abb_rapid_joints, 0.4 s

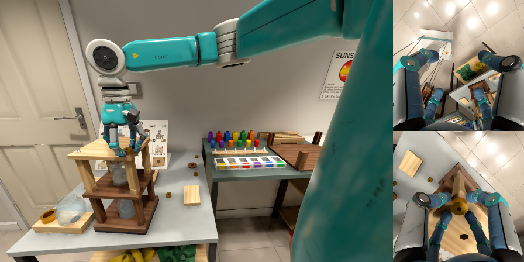R joints 78 49 -78 93 -91 81 -160, 485 -194 319, 0 0 -100, 77 64 0, 34, tips 0 -24 123, 24 0 123, 0 24 123, -24 0 123. L joints 75 88 -41 129 -63 104 115, 307 320 527, 0 0 -100, 63 77 0, 77, tips 0 45 123, 45 0 123, 0 -46 123, -46 0 123. Torso joints 591. Base. Head -50 20. Camera 136 -71 486, 61 -72 -34, -77 -64 0
T_ROB_R: MoveAbsJ [78.3,48.9,-77.8,93.1,-91.0,81.3,-160.3], vmax, fine, tool0;
T_ROB_R: g_MoveTo 33.7;
T_ROB_R: Set_thumb [0.0,-23.6,123.0];
T_ROB_R: Set_index [23.6,0.0,122.7];
T_ROB_R: Set_middle [0.0,23.5,123.1];
T_ROB_R: Set_ring [-23.7,0.0,123.0];
T_ROB_L: MoveAbsJ [74.9,88.3,-41.4,129.1,-62.6,103.7,114.7], vmax, fine, tool0;
T_ROB_L: g_MoveTo 77.5;
T_ROB_L: Set_thumb [0.0,45.4,122.7];
T_ROB_L: Set_index [45.0,0.0,122.7];
T_ROB_L: Set_middle [0.0,-45.5,122.8];
T_ROB_L: Set_ring [-46.1,0.0,123.3];
Set_torso [590.7];
Set_base [0.0,0.0,0.0];
Set_head [-49.9,19.9];

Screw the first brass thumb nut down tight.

T_ROB_R: MoveAbsJ [78.3,48.9,-77.8,93.3,-90.9,81.4,-162.7], vmax, fine, tool0;
T_ROB_R: g_MoveTo 27.9;
T_ROB_R: Set_thumb [0.0,-18.6,123.0];
T_ROB_R: Set_index [19.6,0.0,122.7];
T_ROB_R: Set_middle [0.0,18.5,123.1];
T_ROB_R: Set_ring [-18.7,0.0,123.0];
T_ROB_L: g_MoveTo 77.7;
T_ROB_L: Set_thumb [0.0,45.3,122.7];
T_ROB_L: Set_index [45.3,0.0,122.5];
T_ROB_L: Set_middle [0.0,-46.1,122.7];
T_ROB_L: Set_ring [-46.0,0.0,123.4];
Set_base [-0.1,0.0,0.0];
